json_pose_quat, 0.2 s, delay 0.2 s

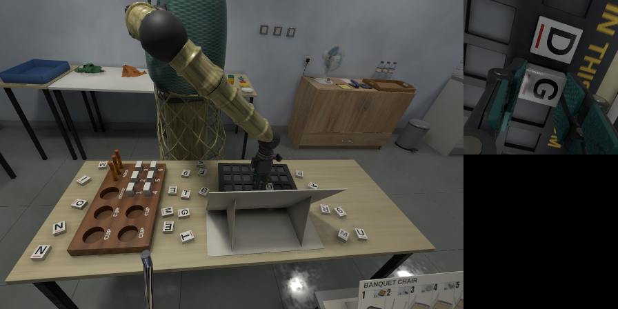R 647 118 48, 1 -1 -100, 94 -35 1, 41. Base. Camera 1206 -333 705, -71 38 -59, 41 91 9
{"arm": {"position": [0.647, 0.118, 0.048], "rotation": [0.005, 0.821, 0.571, 0.002], "gripper": 0.041}, "base": [0.000, 0.000, 0.000]}

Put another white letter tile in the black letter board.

{"arm": {"position": [0.647, 0.118, 0.038], "gripper": 0.031}}
